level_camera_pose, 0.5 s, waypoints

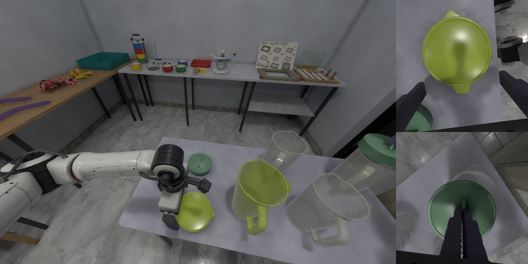R 629 313 286, 0 100 0, 57 0 -82, 4. L -62 504 168, 1 100 0, -16 0 -99, 128. Base. Head 0 43. Camera 1349, 0 68 73, 100 0 0
R657578321500600500557500418004 L484626292501600500484500401128 B500500500 E500500

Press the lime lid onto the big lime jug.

R661580321500600500557500418000 L484629293500600500484500401128
